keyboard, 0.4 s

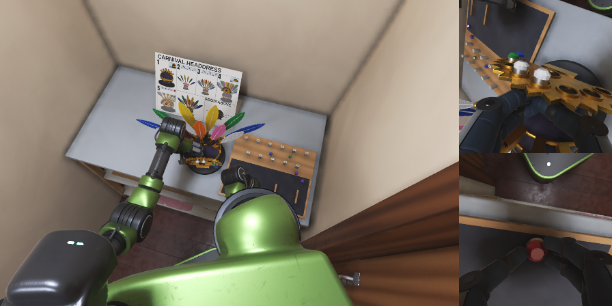R 76 1180 342, -5 100 0, -100 -5 2, 19, tips 0 -18 145, 12 18 147, -12 17 147. L -127 1067 487, 57 82 3, -82 57 -8, 0, tips 0 5 141, 12 -1 145, -12 -1 145. Base. Camera 2022, 0 91 42, 100 0 0

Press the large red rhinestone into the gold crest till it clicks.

R> a34 r14 w23 i12 e1 l2 x14 L> f1 thumb 0 2 1 index 0 -1 1 middle 0 -1 1
